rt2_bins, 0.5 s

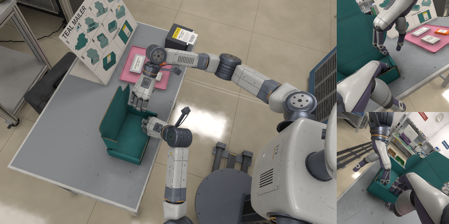R 615 -166 76, 6 18 -98, 2 98 18, 29, tips 15 24 125, 21 69 125, 4 69 125, -12 69 121, -28 72 109. L 532 -118 21, -1 -34 -94, -99 12 -3, 92, tips 15 6 124, 21 -101 126, 4 -100 125, -13 -101 121, -28 -101 104. Base. Camera 435 288 994, 7 -44 -89, -95 -30 7

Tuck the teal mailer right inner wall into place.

0 128 128 125 128 128 128 174 128 128 128 128 128 128 128 129 129 128 128 128 128 128 128 128 128 128 128 128 128 11 128 128 128 128 128 128 128 128 128 128 128 128 128 128 128 128 128 128
